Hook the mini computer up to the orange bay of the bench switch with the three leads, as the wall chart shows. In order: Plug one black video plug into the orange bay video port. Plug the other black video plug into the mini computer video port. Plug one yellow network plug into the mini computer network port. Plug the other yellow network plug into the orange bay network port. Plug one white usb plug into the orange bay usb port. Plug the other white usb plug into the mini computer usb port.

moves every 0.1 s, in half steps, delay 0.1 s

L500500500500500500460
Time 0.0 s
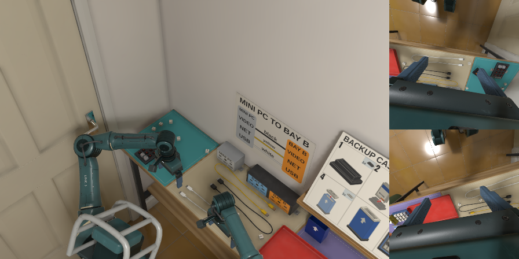C548 R516852443500600500438500578110e540810372 L468840500501600500438500578110e394799507

L498502499500496500460
L496508500500490500460
L493514501500484500460
L490518502500478500460
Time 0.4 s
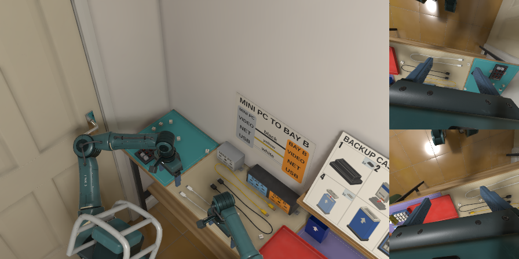C548 R516852443500600500438500578110e540810372 L467841500500600500433500574081e393800507

L488522501500472500460
L487524500500466500460
L487526500500464500461
L486528502500464500500e482504500
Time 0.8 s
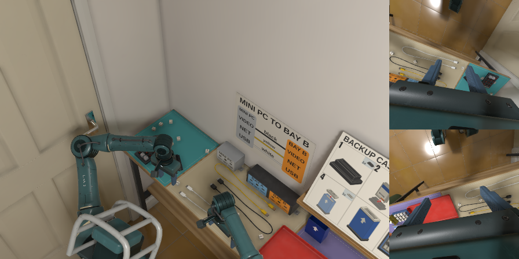C548 R516852443500600500438500578110e540810372 L464846500501600500417501556045e390801508

L484530501500464500500e483504499
L484528501500464500500e483512503
L484528501500464500500e486524511
L487528500500464500500e488524512
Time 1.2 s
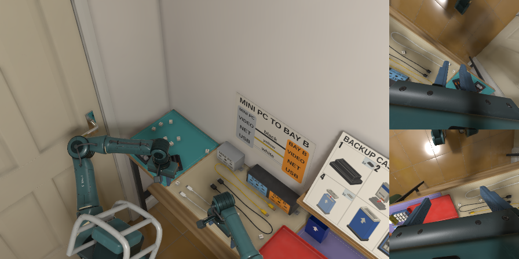C548 R516852443500600500438500578110e540810372 L461853501501600500405501532024e386804509

L485530500500462500500
L484528501500462500500
L486528502500464500500e487524509
L486528502500464500500e489528510
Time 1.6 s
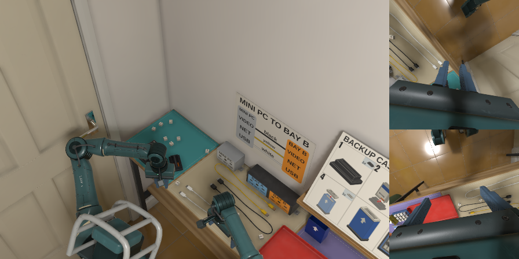C548 R516852443500600500438500578110e540810372 L458859501501600500400501504024e383809511

L484528501500464500500
L485528500500464500500
L487528500500464500500
L486528502500464500500e489524506
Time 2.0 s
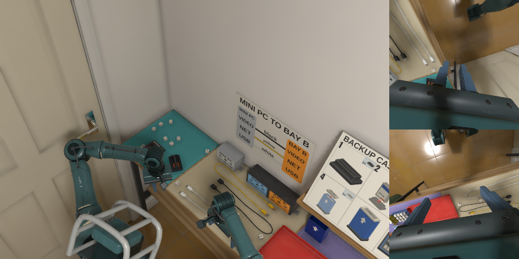C548 R516852443500600500438500578110e540810372 L455865501500600500403500477024e380813512

L487524500500468500500e486526507
L488522501500472500500
L491518500500478500500
L493514501499484502500
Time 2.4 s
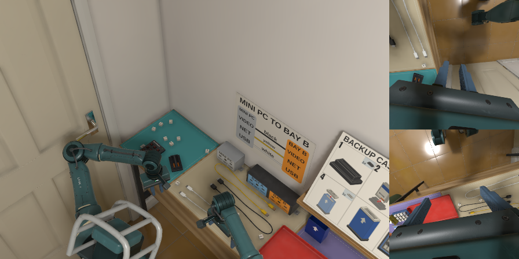C548 R516852443500600500438500578110e540810372 L452870502501600500410500457024e378817513

L496508500500490500500
hold
hold
hold
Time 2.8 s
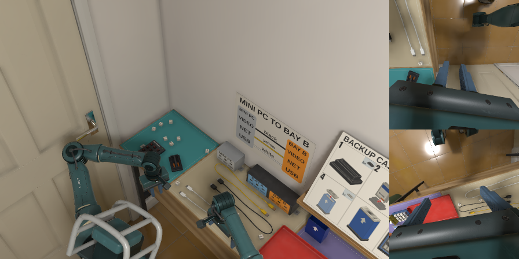C548 R516852443500600500438500578110e540810372 L452871502501600500412500453024e377818513

hold
R493502501501502503500
R482504505502506510500
R470506508504508515500e501502498
R460506510506512520500e502500496
R448506513507518528500e502502496
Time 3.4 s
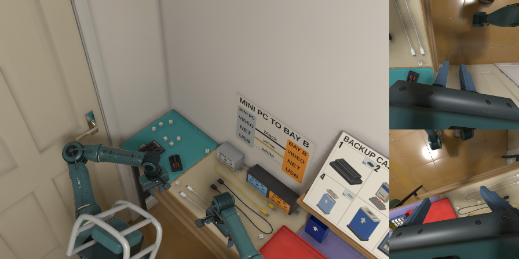C548 R512853444492600503442493581110e540811372 L452871502500600500412500453024e377818513

R436504514505522536500e504506497
R426500516503528541500e504508497
R416492518501534549500e505510498
R411484520499538555500e506510496
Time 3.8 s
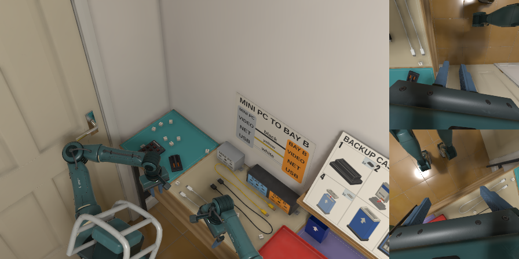C548 R497853448467594510462477590110e541812372 L452871502500600500412500453024e377818513

R410474522494544561500e507512494
R410462527487550567500e507514494
R416450529480554572500e506510492
R427438534471558577500e508514493
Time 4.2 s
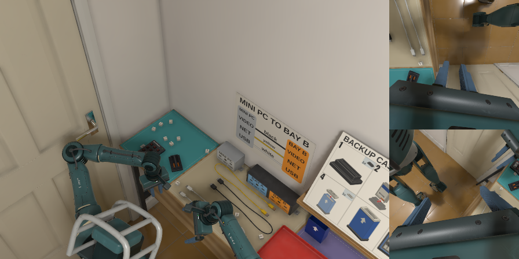C548 R478847453434572522506475597110e542814371 L452871502500600500412500453024e377818513

R443432542464562582500e508514493
R461432550455564587500e508514493
R483436556447566590500e508516493
R505444560439566593500e509518491
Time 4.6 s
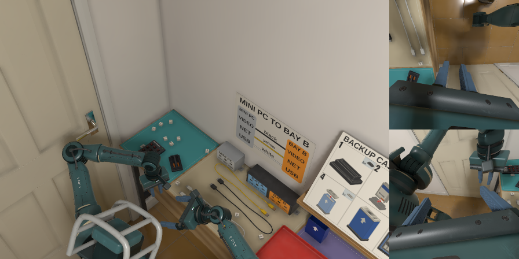C548 R467833463416533543551522583110e543816370 L452871502501600500412501453024e377817513

R529460565434568595500e507516490
R548482567429568595500
R565506564426566593500
R578532559426566591500
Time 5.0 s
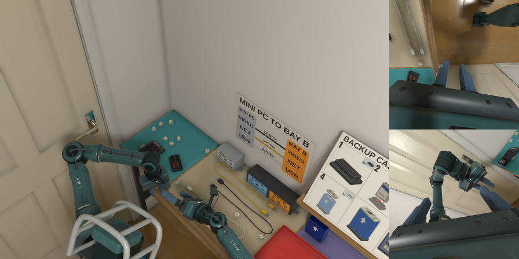C548 R475826477433507574540587528110e544819368 L451871502501600500412500453024e377818513

R589558550429568586500
R595580542430570578500e505518504
R594594531434568566500e502516510
R590602520435566554500e500516518
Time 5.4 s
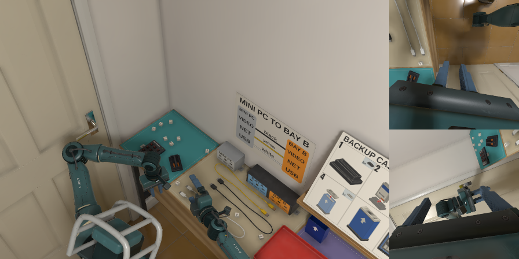C548 R494840487469520593479594473110e545823369 L452871502501600500412501453024e377818513

R583604510438560542500e497514525
R574602502440552529500e496518531
R562596496442542521500e493520539
R545588488442532515500e491522542
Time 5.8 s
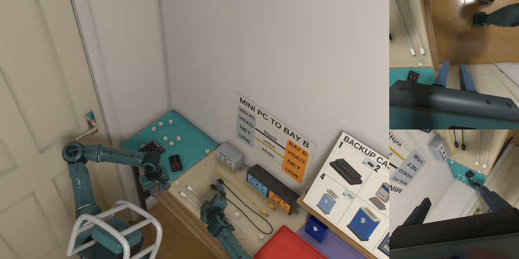C548 R511862488496555583438564455110e545827375 L452871502501600500412501453024e377818513

R530576483444522511500e489520543
R514564480448512511500e486516544
R499554478452506513500e486516540
R490542475456500515500e486520540
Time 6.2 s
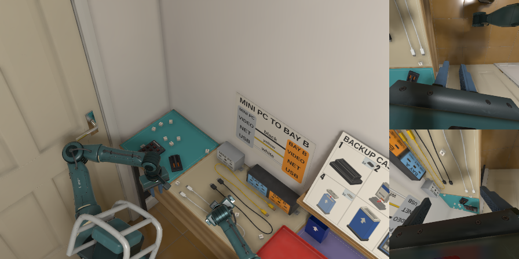C548 R516877484499583556426537444110e542831384 L452871502500600500412500453024e377818513

R482532476462496515500
R480524477469492514500
R479518479474492514500
R481510484479494512500
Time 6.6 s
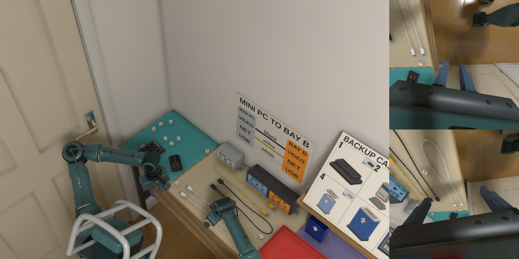C548 R512884479487594531425511434110e540835390 L452871502500600500412500453024e377817513

R485506489487496509500
R491504491493496506500
R495502496496498503500
R498500499497500501500
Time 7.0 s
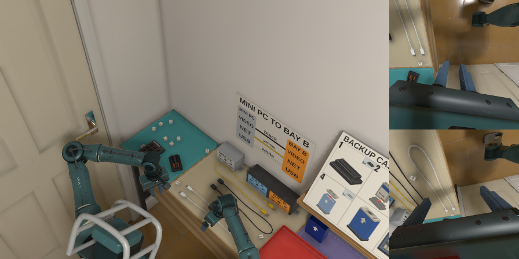C548 R509885477480595522427501431110e539836392 L452871502500600500412500453024e377817513

hold
hold
hold
B506503499
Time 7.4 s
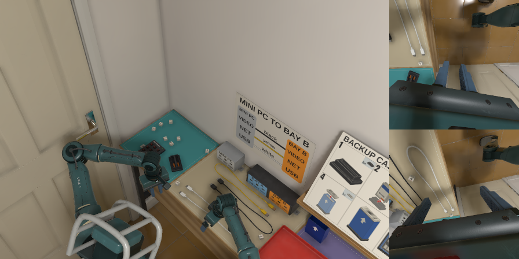C548 R509885477480596521427500432110e539836392 L452871502501600500412500453024e377817513

B517509498
B530515496
B540520494
L501502503 B548524493
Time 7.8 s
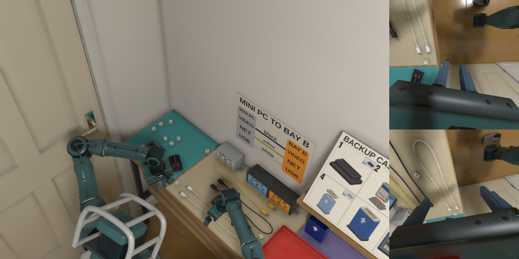C548 R515885487480596522426500432110e544836402 L458871513501600500411501454024e384817525

B554526492
B557528492
B556528492
B553526492
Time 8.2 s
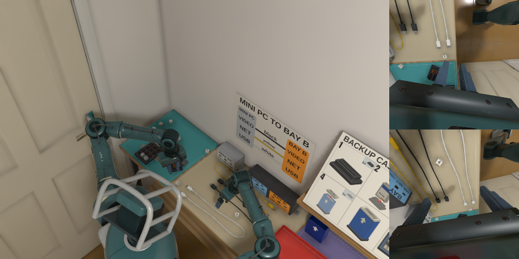C548 R529885509481596522425500434110e556836423 L472871536500600500410500456024e398817550

B547523493
B539519495
B528514496
B516508497
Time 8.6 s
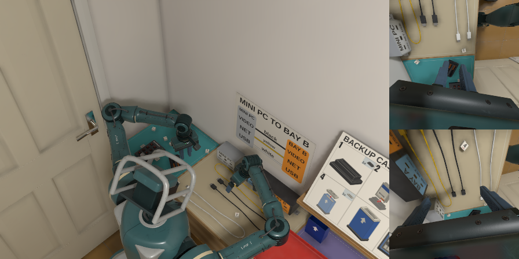C548 R540885525481596522424500435110e564836438 L483871553500600500409500458024e409817568

R499498497
hold
hold
hold
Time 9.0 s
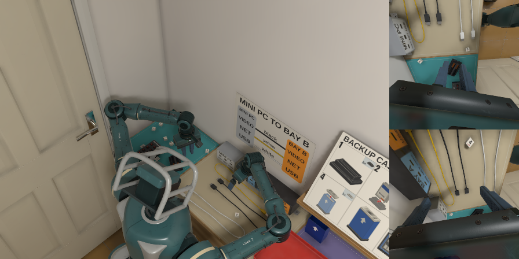C548 R540885525481596522423500436110e565836439 L484871553501600500409500458024e410817569

hold
hold
hold
R490508511500500500460
R479518526500500500460
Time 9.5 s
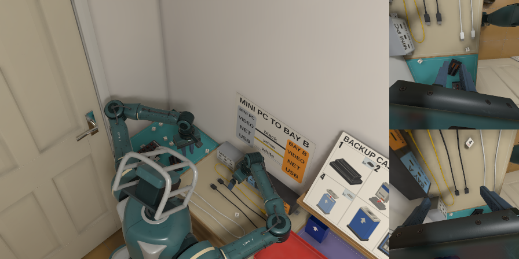C548 R540885526481596522423500436110e565836440 L484871554501600500409500458024e410817569

R468528540500500500460
R462536548500500500460
R454542556500500500460
R450544560500500500460
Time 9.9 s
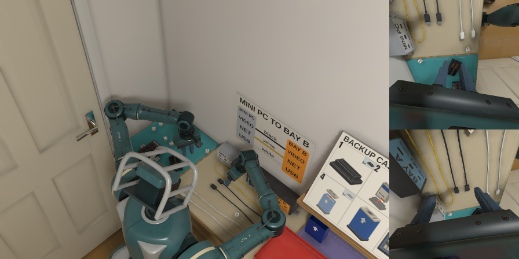C548 R533892535481596522424500435078e558840451 L484871554500600500409500458024e410817569

R451542559502500501460e453516558
R458536551503500499460e455512550
R471526539
R478520527
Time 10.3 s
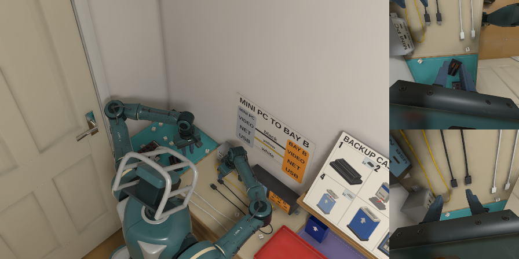C548 R524900547481596522424500435042e549844461 L484871554500600500409500458024e410818569

R489510515
hold
hold
R500500500
hold
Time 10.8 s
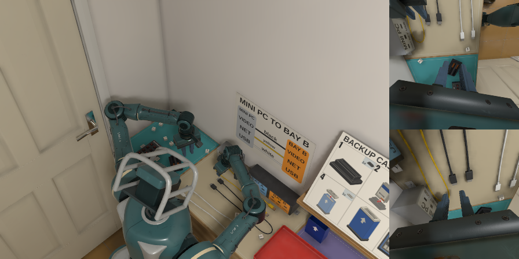C548 R522902549481596523424500435024e547845463 L484871554501600500409501458024e410818569

R500508500
R500524500
R500542500
R499554497
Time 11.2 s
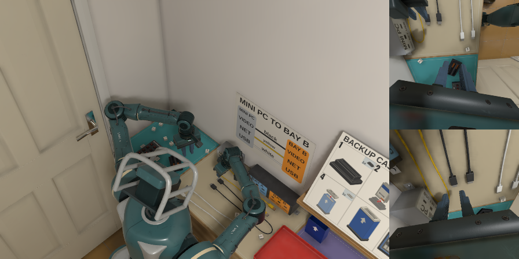C548 R522907549481596523424500435024e546848463 L484871554501600500409500458024e410818569

R499554497
R501548498
R500538500
R500528500
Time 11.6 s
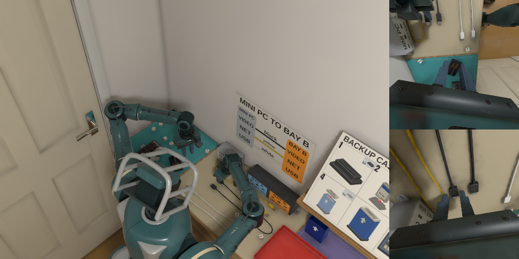C548 R522917549481596523424500436024e546854463 L484871554501600500409500458024e410818569

R498518499499498502500
hold
R500502500500500500500
hold
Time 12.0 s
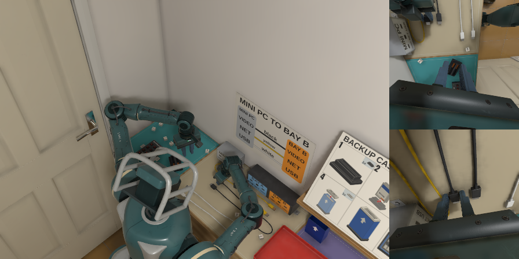C548 R521920549480595522424500435024e545855463 L484871554501600500409501458024e410818569

R500502500500500500476
hold
hold
hold
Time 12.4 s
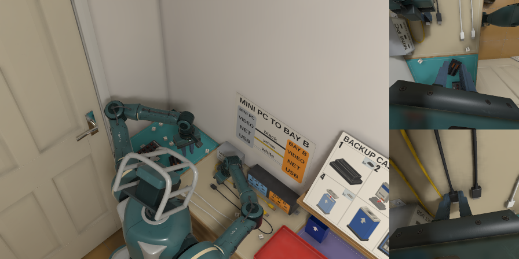C548 R522920549481595523424500435018e545855463 L484871554501600500409500458024e410818569

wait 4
R498494499
R498480499
R504460495498502499500e510468498
R512444488497504496500
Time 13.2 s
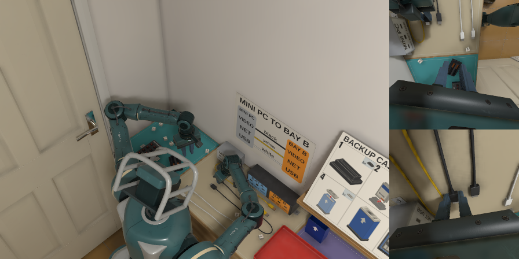C548 R522915549481596522424500435018e546852463 L484871554500600500409500458024e410818569

R522432477494504495500
R530422465492506494500
R536418455488508492500
R545420446486510491500
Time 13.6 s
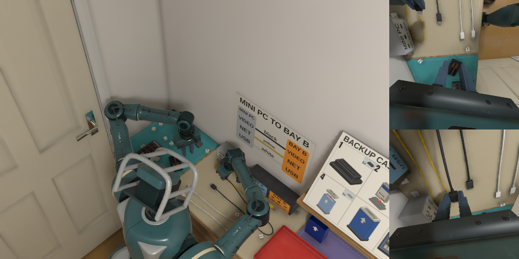C548 R527899542486597518421500439018e552841459 L484871554501600500409501458024e410819569

R551428438486510491500e533446458 L505508498500498500500
R556434431488510492500e534444450 L516520494500496500500
R559442426486510491500 L527532490500492500500e531504510
R560448424486510493500 L536544490500488500500e541508512
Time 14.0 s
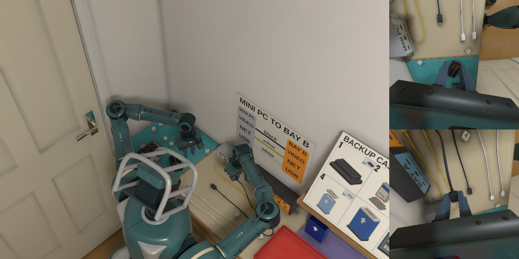C548 R539885527494599510416500445018e559830448 L487875552500600500410500455024e414818570

R557454430487508494500 L544554487500486500500
R552462436490508493500 L552564483500484500500
R543468445490506493500 L558570481500484500500
R533476458491504496500 L558572481500484500500
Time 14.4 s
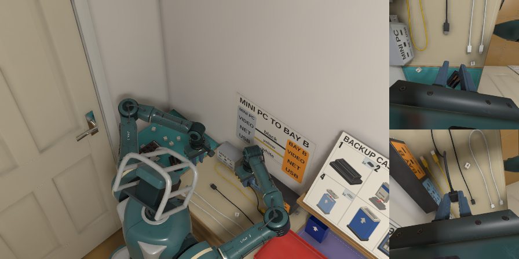C548 R549876513499600502413500450018e564824438 L498888549500600500416500445024e428818571

R522484473495504497500 L552566483500484500500
L547556484501486498500
L539546487501488498500e553508496
L528536491499490497500e537504495
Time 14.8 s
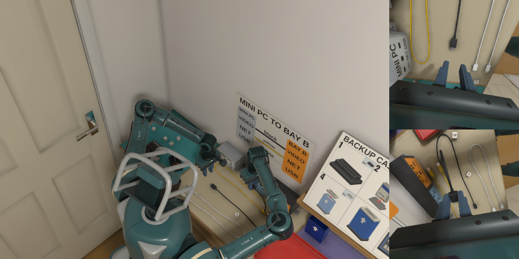C548 R552874510500600500412500452018e564823435 L508900546499600500422500437024e442821571

L518522495
L508508497500498500500
hold
hold
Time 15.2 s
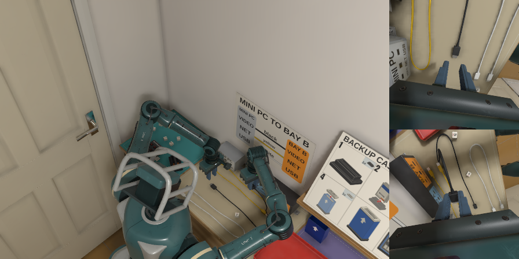C548 R552874510500600500412500452018e564823435 L510903545499600500424500435024e446821570

hold
hold
L503516495
L508532488
L511546485
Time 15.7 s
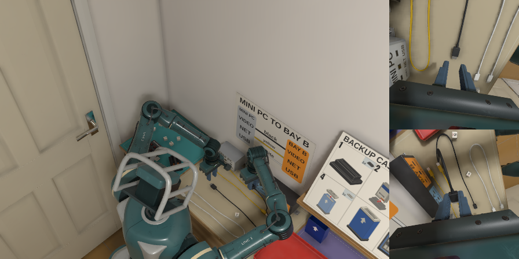C548 R552874510500600500412500452018e564823435 L511907544499600500424500435024e448822570

L511552485
L508550488
L503544493
L501534498
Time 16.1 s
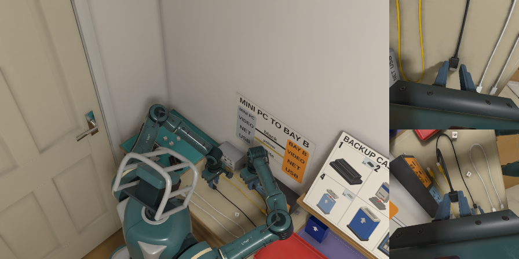C548 R552874510500600500412500452018e564823435 L513917541499600500424500435024e453827570

L500522500
L500510500
hold
L500500500
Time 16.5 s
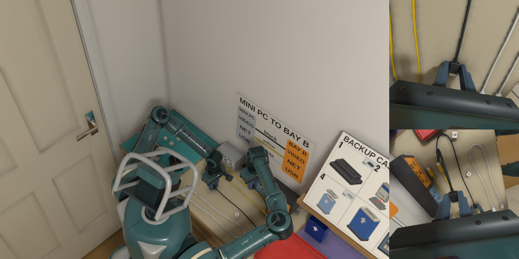C548 R552874510500600500412500452018e564823435 L513920541500600500424500435024e454829570

L500500500500500500475
hold
hold
hold
hold
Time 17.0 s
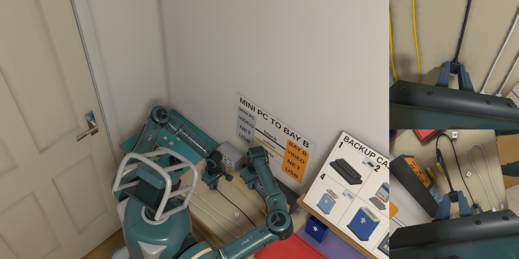C548 R552874510500600500412500452018e564823435 L513920541500600500424500435018e454829570

hold
R502490501 L500486500
R504478502 L502468501
R503466504500502500500 L507448508500496500500
R502462505 L513436515500492500500
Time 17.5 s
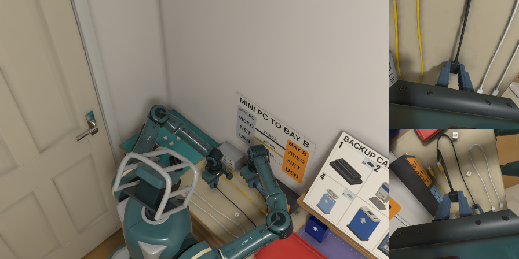C548 R553870510500600500412500452018e564822436 L513914542500600500425500434018e452826570

R502454505500504500500 L524422524500488500500
R504448502501508498500 L527412532500486500500
R507442494503514499500e491466491 L523404535
R505440489503518499500 L515400538
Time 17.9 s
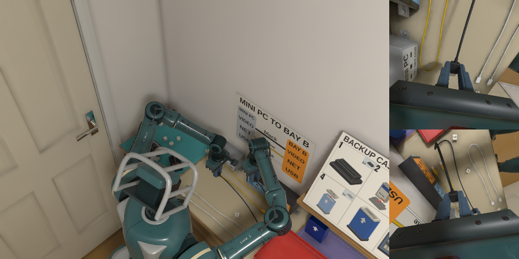C548 R553859510500600501409500458018e562816436 L518895548500600500430500428018e449820569

R504448482504522500500 L506398538500506500500
R503460475505524498500 L497398539500514500500e477466493
R503470470507526499500 L488400539502522501500e475466493
R502476468507526499500 L484400539502526501500e475472493
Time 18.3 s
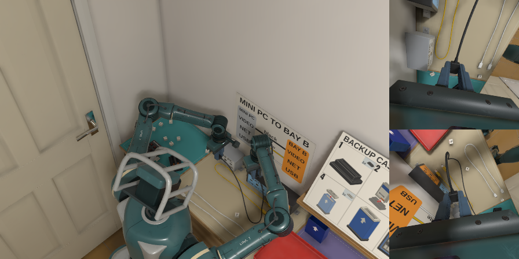C548 R554850505502600505403503474018e562811430 L518873556500600500424500435018e444813568

R502484468504526500500 L478408534500530500500e474480494
R502488468504526500500 L473416525499534502500e474482494
R501492465505526498500 L469434514499538502500e475486497
R500494462507526499500 L469450505500538500500
